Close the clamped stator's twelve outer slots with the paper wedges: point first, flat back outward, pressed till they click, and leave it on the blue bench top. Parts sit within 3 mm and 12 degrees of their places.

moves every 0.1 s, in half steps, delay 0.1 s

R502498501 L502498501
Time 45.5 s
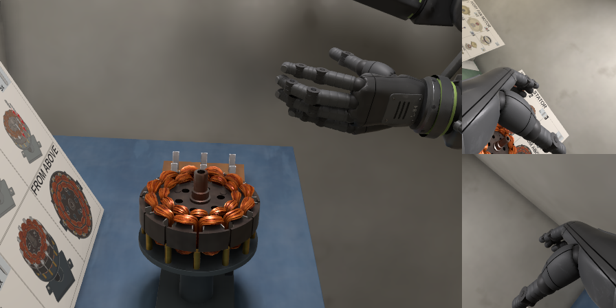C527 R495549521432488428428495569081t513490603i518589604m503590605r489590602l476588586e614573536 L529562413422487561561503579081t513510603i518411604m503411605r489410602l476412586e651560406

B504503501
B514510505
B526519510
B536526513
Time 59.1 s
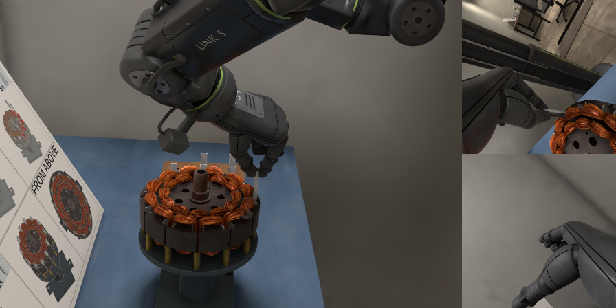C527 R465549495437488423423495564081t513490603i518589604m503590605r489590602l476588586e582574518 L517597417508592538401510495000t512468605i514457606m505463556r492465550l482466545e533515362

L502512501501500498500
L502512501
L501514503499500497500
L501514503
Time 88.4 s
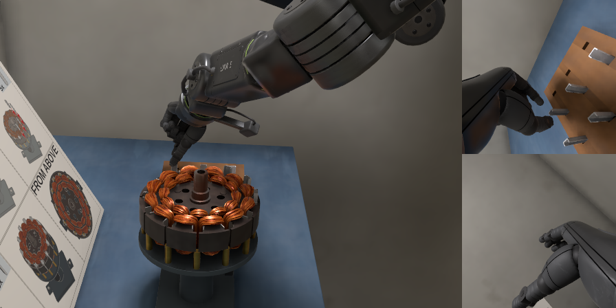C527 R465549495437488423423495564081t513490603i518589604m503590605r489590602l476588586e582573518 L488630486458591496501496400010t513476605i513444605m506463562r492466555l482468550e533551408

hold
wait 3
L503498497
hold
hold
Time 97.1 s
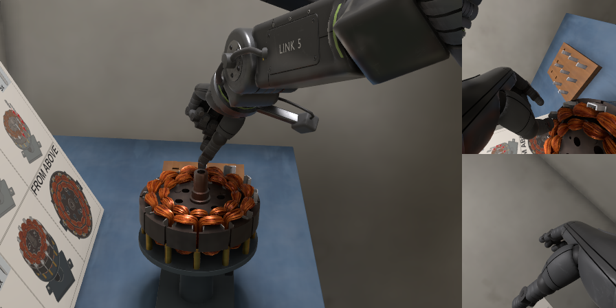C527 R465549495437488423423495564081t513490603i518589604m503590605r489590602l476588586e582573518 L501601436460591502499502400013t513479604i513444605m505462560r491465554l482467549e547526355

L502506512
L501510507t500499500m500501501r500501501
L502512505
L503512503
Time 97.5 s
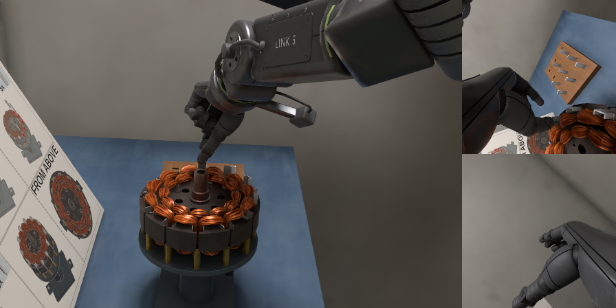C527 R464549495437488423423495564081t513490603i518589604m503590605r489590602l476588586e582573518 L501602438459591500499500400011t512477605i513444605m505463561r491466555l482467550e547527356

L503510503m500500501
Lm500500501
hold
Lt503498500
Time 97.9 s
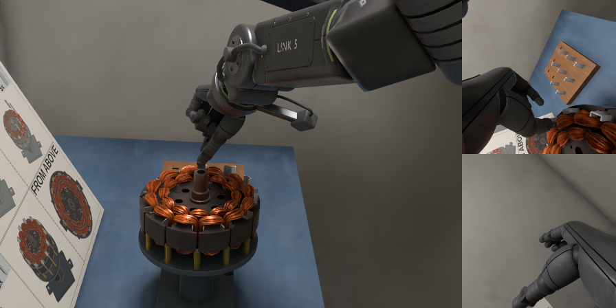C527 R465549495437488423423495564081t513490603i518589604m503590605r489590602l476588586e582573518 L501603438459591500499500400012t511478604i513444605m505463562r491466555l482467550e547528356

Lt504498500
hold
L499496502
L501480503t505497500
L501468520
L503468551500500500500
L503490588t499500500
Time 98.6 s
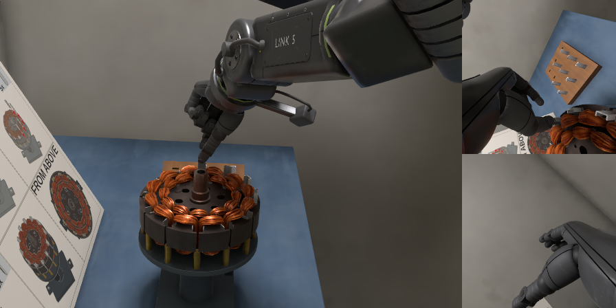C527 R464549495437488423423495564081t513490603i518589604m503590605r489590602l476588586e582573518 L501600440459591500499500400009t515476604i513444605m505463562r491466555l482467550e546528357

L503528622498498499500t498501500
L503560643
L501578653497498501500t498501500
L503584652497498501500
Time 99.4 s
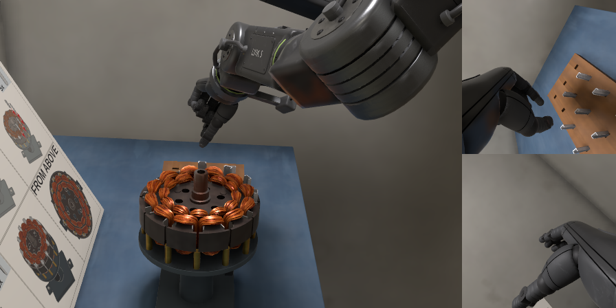C527 R464549495437488423423495564081t513490603i518589604m503590605r489590602l476588586e582573518 L500619481460592497501497400010t513477604i513444605m505463562r491466555l482467550e538552395

L503566531
L502546512
L503526503
hold
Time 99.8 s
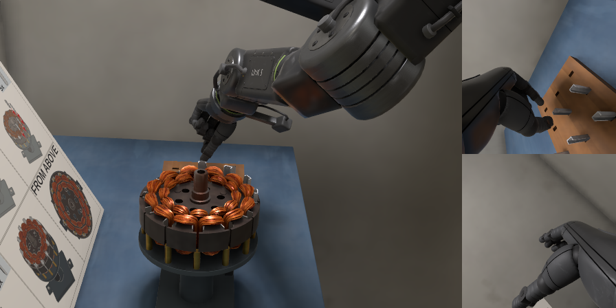C527 R464549495437488423423495564081t513490603i518589604m503590605r489590602l476588586e582573518 L500629486460592497501497400010t513477604i513444605m505463562r491466555l482467550e540556402

hold
hold
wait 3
L501500496
hold
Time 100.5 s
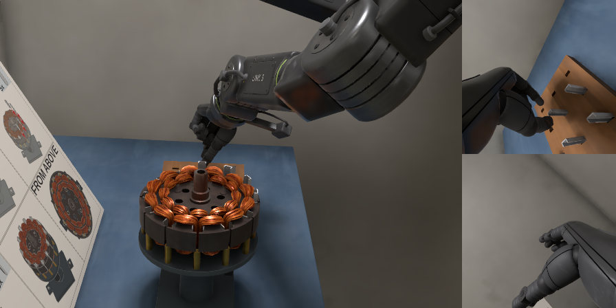C527 R464549495437488423423495564081t513490603i518589604m503590605r489590602l476588586e582573518 L500630486460591497501497400010t513477604i513444605m505463562r491466555l482467550e540556402

hold
hold
hold
L502508501t500495500i500504500
L504516501498500499500
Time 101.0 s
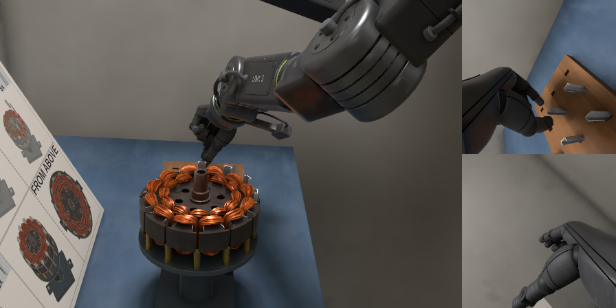C527 R464549495437488423423495564081t513490603i518589604m503590605r489590602l476588586e582573518 L500630486460591497501497400010t513477604i513444605m505463562r491466555l482467550e540556402

L504518501i500505500
L503514499t500496500i500505500
Lt500496500i501505500
L503502499t500496500i501505500
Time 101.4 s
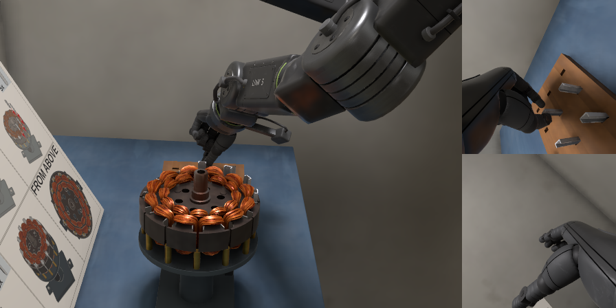C527 R464549495437488423423495564081t513490603i518589604m503590605r489590602l476588586e582573518 L500633486460592496501496400002t513471604i513450605m505463562r491466555l482467550e540557403

Lt500496500i501505500
Lt500496500i500505500
Lt500496500i500505500
L502496501t500497499
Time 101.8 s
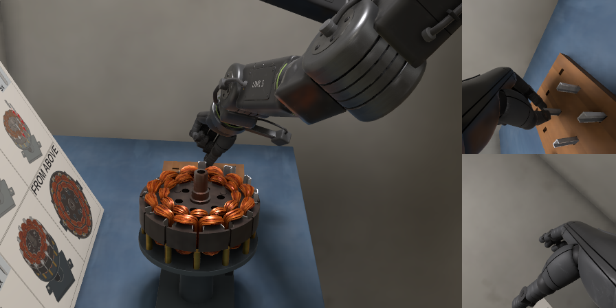C527 R465549495437488423423495564081t513490603i518589604m503590605r489590602l476588586e582573518 L501633486460592496501496400000t513468605i514454606m505463562r491466555l482467550e540557403

L502486501t501494497i501506497m500500498r500500498l500500498
L503472499m500500497
L501450498t501491498i501508498r500500497
L501430492502496501500t501492498m500500497l501500498
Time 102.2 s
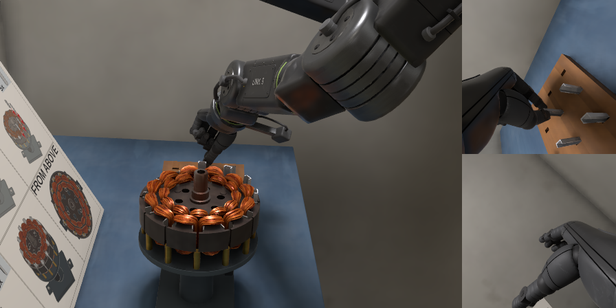C527 R464549495437488423423495564081t513490603i518589604m503590605r489590602l476588586e582573518 L501631486460592496501496400000t513467604i514455605m505463560r491466554l482467548e540556401

L498408473504488500500m500500497r500500498
L493396448506478500500
L489394416509470499500m500500498r500499498l500499498
L484396390511464500500
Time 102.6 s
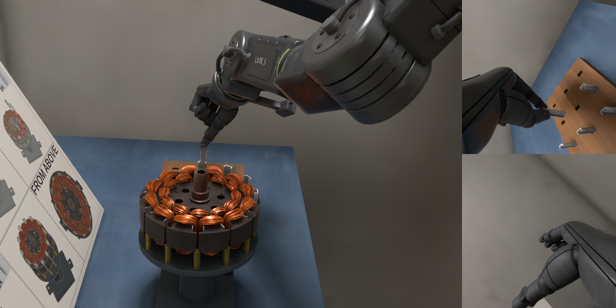C527 R464549495437488423423495564081t513490603i518589604m503590605r489590602l476588586e582573518 L500616481460592496508499400000t512466605i514455606m505463557r492466552l483467547e541553390

L481400376511462500500
L480402369513460501500e536454383
L478406366512460503500
L479410364512460503500
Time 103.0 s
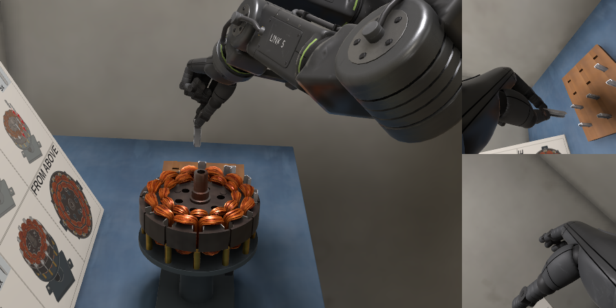C527 R465549495437488423423495564081t513490603i518589604m503590605r489590602l476588586e582573518 L497600462462592494529505404000t512466605i514455606m505463556r492466550l482466545e547547371

L481426370510462502500
L484448375509466504500
L486482395506474502500
L490514418504482501500
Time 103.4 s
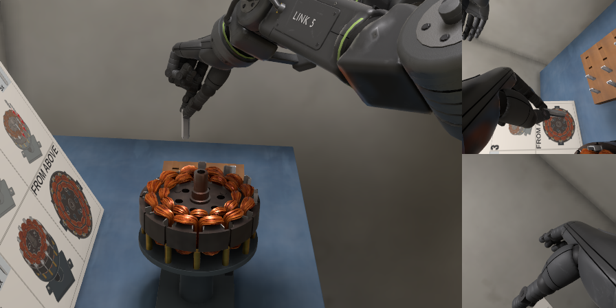C527 R465549495437488423423495564081t513490603i518589604m503590605r489590602l476588586e582573518 L494589441462592492547512413000t512466604i514455606m505463556r492466550l482466545e555538357

L494530450
L497534475
L501524492
hold
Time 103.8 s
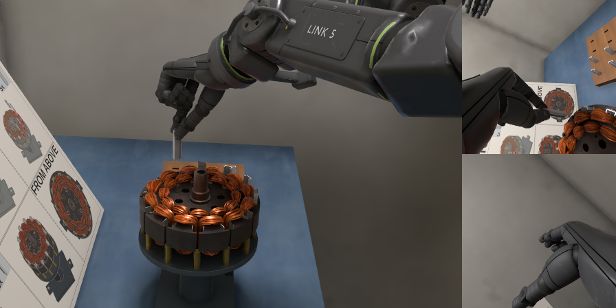C527 R464549495437488423423495564081t513490603i518589604m503590605r489590602l476588586e582573518 L492593432462592491552513416000t512466604i514455606m505463556r492466550l482466545e558538355

hold
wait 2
L502500501
hold
L502502501501506503500
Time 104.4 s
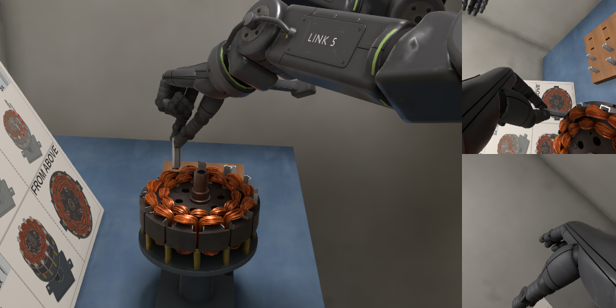C527 R464549495437488423423495564081t513490603i518589604m503590605r489590602l476588586e582573518 L492594432462592490552513416000t512466604i514455606m505463556r492466550l482466545e559538355

L502504501505512504500
L503508499
L503510499
L502512501
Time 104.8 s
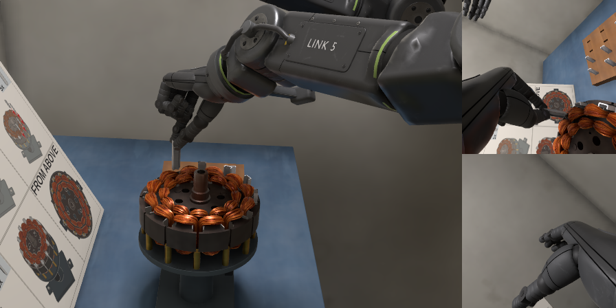C527 R464549495437488423423495564081t513490603i518589604m503590605r489590602l476588586e582573518 L492596432460592494548515414000t512466604i514455606m505463556r492466550l482466545e559537354

L502512501
L502512501
L504512501501502503500
L504512501
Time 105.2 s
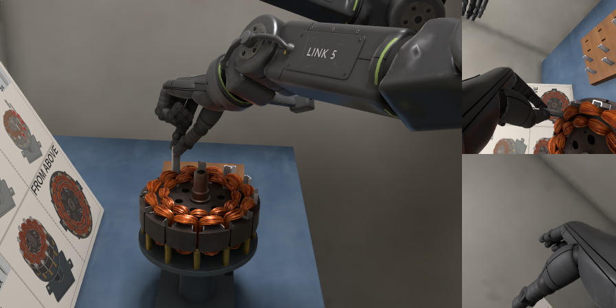C527 R464549495437488423423495564081t513490603i518589604m503590605r489590602l476588586e582573518 L492598432460591495547516413000t512466604i514455606m505463556r492466550l482466545e560538354

L504514501
L502514501502500501500
L503512499
L503512499
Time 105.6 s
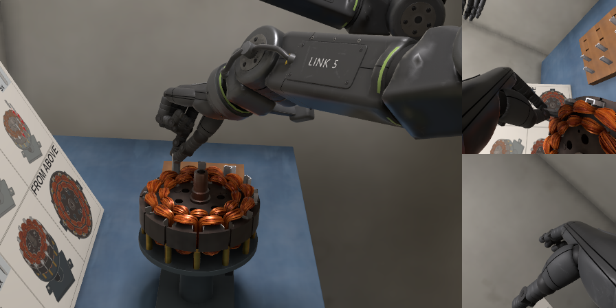C527 R464549495437488423423495564081t513490603i518589604m503590605r489590602l476588586e582573518 L492600432459591496547517413000t512466604i514455606m505463556r492466550l482466545e560539355

L503512499
L504508501502500501500
hold
hold
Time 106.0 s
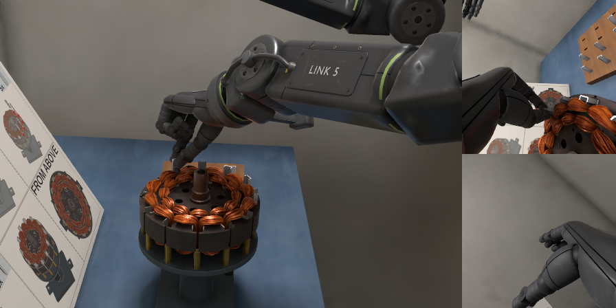C527 R464549495437488423423495564081t513490603i518589604m503590605r489590602l476588586e582573518 L493602432459591496547518413000t512466604i514455606m505463556r492466550l482466545e561540355

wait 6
L502502501t501497499i501504499
L502506501t501500500i500501500
Lt500501500i500499500
Lt500501500i500498500
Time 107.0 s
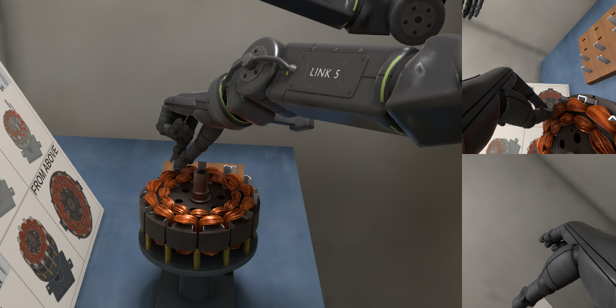C527 R464549495437488423423495564081t513490603i518589604m503590605r489590602l476588586e582573518 L493603432459591497547518413000t513468605i514455606m505463556r492466550l482466545e561541355

Lt500502500i500497500
L502498501t500503500i499496500
L502492501494500498500t500509500i498488499m500500502r500500502l500500501
L501488503489500496500t500512499i498484498m500500504l500501503
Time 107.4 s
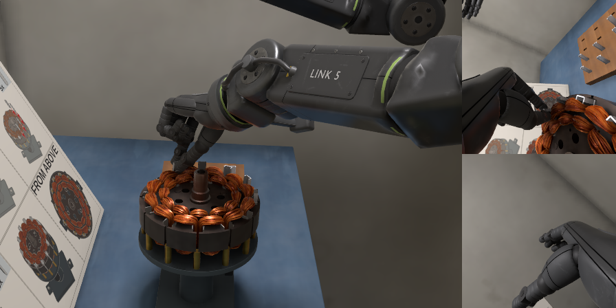C527 R465549495437488423423495564081t513490603i518589604m503590605r489590602l476588586e582573518 L493603432459591496547518413000t512470605i514455606m505463556r492466550l482466545e561540355

L499484508485500494500t500508500i499489498m500500505
L496484516482500491500t500506500i500496499m500501503r500500502l500501503
L494490521480500490500t500500501i500501501m500500502
L490494524482500491500t500498500i500502501r500500502
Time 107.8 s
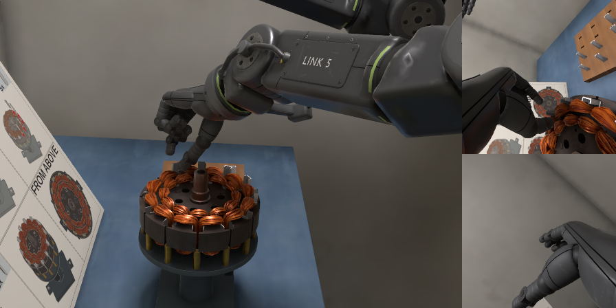C527 R464549495437488423423495564081t513490603i518589604m503590605r489590602l476588586e582573518 L492601432463592489548509412013t512479604i513442605m505464561r492466553l482467549e556540357

L492500520486500492500m500500501r500500502
L496502516m500500501l501500501
L498506510i500501500
L501510507
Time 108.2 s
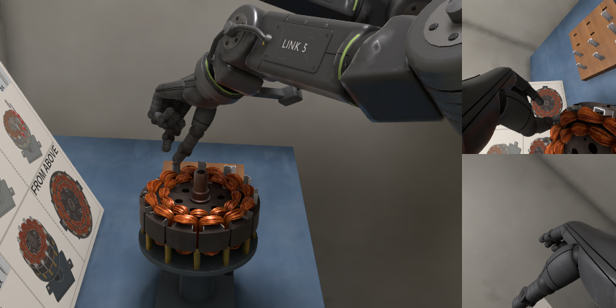C527 R464549495437488423423495564081t513490603i518589604m503590605r489590602l476588586e582573518 L491601435467593482548500412011t512477605i513444606m505464562r492466555l482467550e552541360

L500512504
L501512503
L501510503t501500500
hold
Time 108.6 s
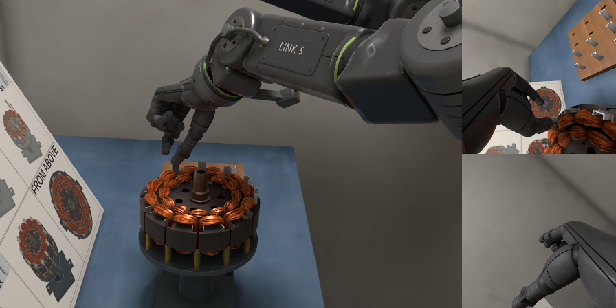C527 R465549495437488423423495564081t513490603i518589604m503590605r489590602l476588586e582573518 L491602436467592482548500412011t511478604i513444606m505464562r492466555l482467550e552542361

hold
Lt503499500
Lt504498501
hold
L500496500t505498501
L500482500t505498500e494488493
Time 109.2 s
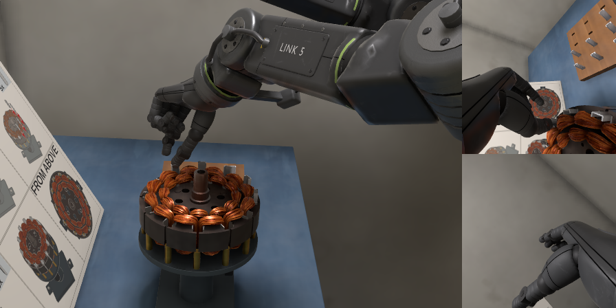C527 R465549495437488423423495564081t513490603i518589604m503590605r489590602l476588586e582573518 L491602436467592482548500412012t510478605i513444606m505464562r492466555l482467550e552542362

L506470513502502501500t505498500e491486496
L519460538500508500500t504497499
L534474570500516500500t500499500
L548508601498526499500t498501500
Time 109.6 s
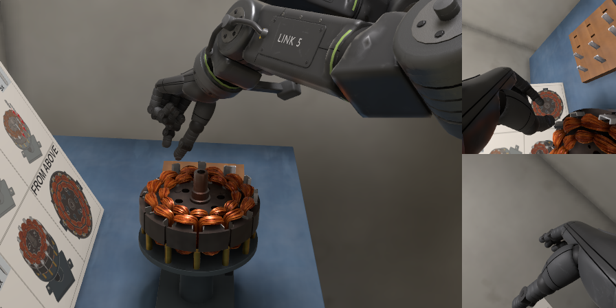C527 R464549495437488423423495564081t513490603i518589604m503590605r489590602l476588586e582573518 L492598439466593483546500411009t516476605i513444606m505464562r492466555l482467550e550541362

L556540622497534501500t497501500
L560562630497538501500
L561572632498538499500
L563574633498538499500
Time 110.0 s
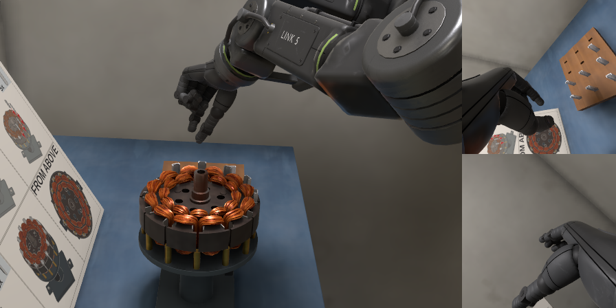C527 R464549495437488423423495564081t513490603i518589604m503590605r489590602l476588586e582573518 L500605458463592488529499404010t513477605i513444606m505464562r492466555l482467550e546549375

L561574628498538499500
L559574621497538501500
L548576601497532501500
L535576573499522502500
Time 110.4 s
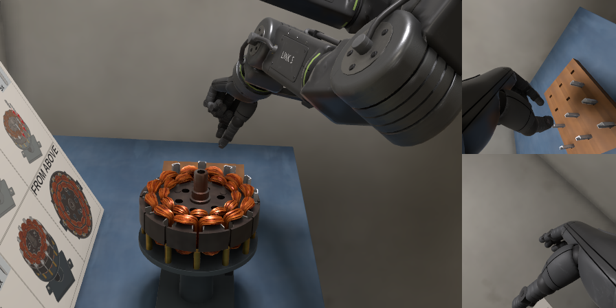C527 R465549495437488423423495564081t513490603i518589604m503590605r489590602l476588586e582573518 L509617479462592494508497400010t513477605i513444606m505464562r492466555l482467550e544556391

L521570543500512500500
L513558520
L508540507
L504522501
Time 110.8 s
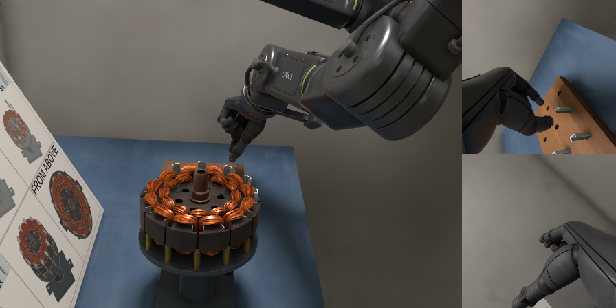C527 R464549495437488423423495564081t513490603i518589604m503590605r489590602l476588586e582573518 L512628486462592496501496400010t513477605i513444606m505464562r492466555l482467550e546560398

hold
hold
hold
hold
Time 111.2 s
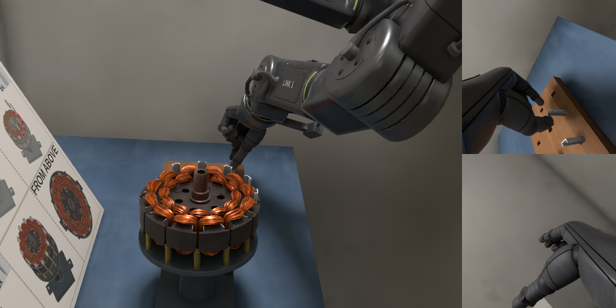C527 R464549495437488423423495564081t513490603i518589604m503590605r489590602l476588586e582573518 L512630487462592496501496400010t513477605i513444606m505464562r492466555l482467550e546560399

L503510499t500494500i501506500
L503518499
L503518499i501506500
L501514498t499495500i500506500
Lt499495500i500506500
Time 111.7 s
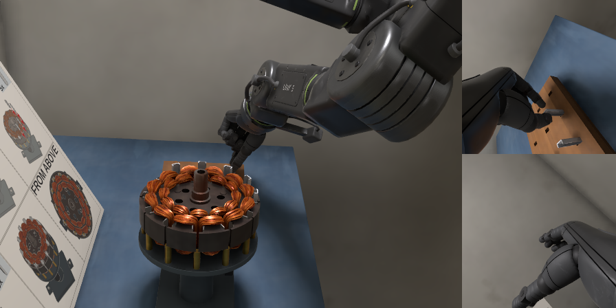C527 R464549495437488423423495564081t513490603i518589604m503590605r489590602l476588586e582573518 L512633487462592496501497400002t513471605i514450606m505464562r492466555l482467550e547561400

Lt499495500i500506500
Lt500494500i501506499
Lt501497499
Lt501494497i501507497m500500498r500500498l500500498
